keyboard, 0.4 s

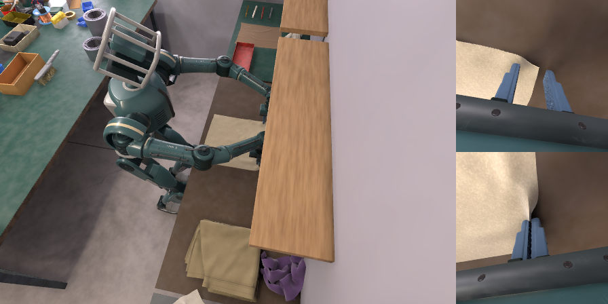R 162 1136 641, -1 100 0, 98 1 -18, 2. L 229 1123 896, 1 100 0, 99 -1 -15, 36. Base. Camera 1929, 0 85 53, 100 0 0

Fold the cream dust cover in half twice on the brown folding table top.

R> z2 L> a1 f8 w1
